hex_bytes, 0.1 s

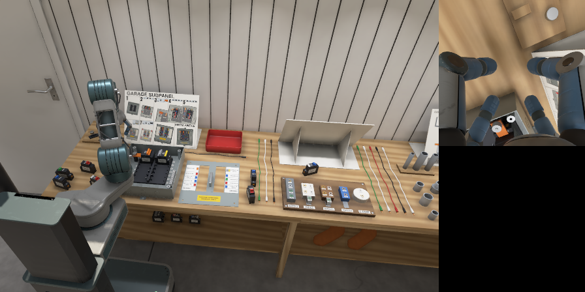R -536 1022 1297, -8 99 10, 96 5 27, 62, tips 0 -40 157, 41 0 158, 0 40 158, -40 0 157. Base. Camera 1939, 1 65 76, 100 -1 0

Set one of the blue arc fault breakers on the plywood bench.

91377683081A84B6F29D9800800800800800800800800800800800800800800800
